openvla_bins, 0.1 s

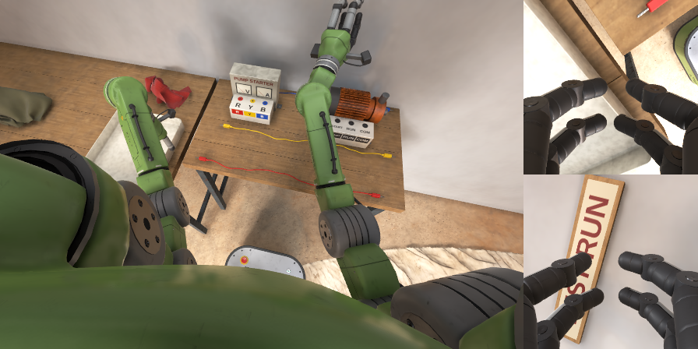R 224 -406 528, 41 -91 8, 35 24 91, 22, tips 18 -24 145, 18 15 144, -18 15 144, -18 -15 144. L -348 -98 751, -5 40 92, 63 72 -27, 15, tips 18 20 144, 18 -11 143, -18 -11 143, -18 11 143. Base. Camera 763, 0 -42 -91

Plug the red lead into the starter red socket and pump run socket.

129 123 130 120 155 112 55 128 128 128 128 128 128 128 128 128 128 128 128 134 127 129 127 131 135 24 128 128 128 128 128 128 128 128 128 128 128 128 128 128 128
